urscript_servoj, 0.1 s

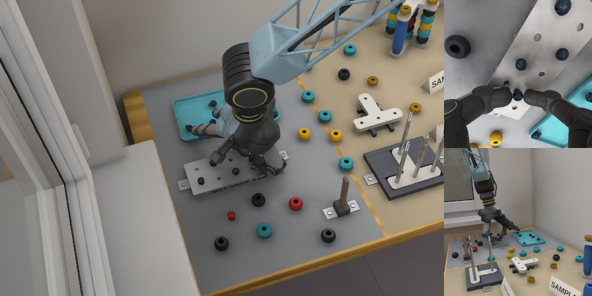R joints -1 48 42 109 -61 41 46, 633 338 805, 16 -2 -99, 81 58 12, 14, tips 0 -20 158, 30 124 157, 0 17 161, -30 121 161. Torso joints 447. Base. Camera -47 462 1715, 62 -6 -78, -19 -98 -8
servoj([-0.0234, 0.8320, 0.7308, 1.9010, -1.0661, 0.7173, 0.8045])
rq_move(232)
set_thumb([0.000, -0.020, 0.158])
set_index([0.030, 0.124, 0.157])
set_middle([0.000, 0.017, 0.161])
set_ring([-0.030, 0.121, 0.161])
set_torso([0.447])
set_base([0.000, 0.000, 0.0000])

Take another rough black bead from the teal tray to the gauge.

servoj([0.1015, 0.8616, 0.7855, 1.9022, -0.8927, 0.6028, 0.5725])
rq_move(231)
set_middle([0.000, 0.017, 0.160])
set_ring([-0.030, 0.123, 0.158])
set_torso([0.449])
